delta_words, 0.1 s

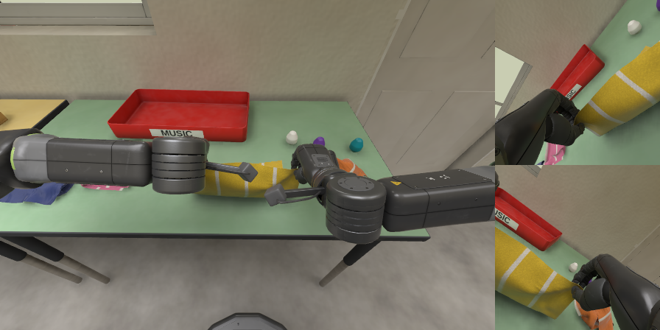R 120 371 318, -4 91 42, 1 -42 91, 0, tips 15 45 121, 21 56 125, 4 56 124, -13 53 122, -28 55 110. L -124 372 321, -25 95 17, -1 17 -99, 0, tips 15 -42 123, 20 -54 125, 4 -51 125, -13 -48 122, -28 -50 109. Base. Head 0 40. Camera 512, 0 74 68, 100 0 0

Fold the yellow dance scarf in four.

R down 2 away 11t501504498i500495498m500499500r500500500l500500500 L down 1 away 11 open 1t501490497i500507498m500502499r500499500l500500500
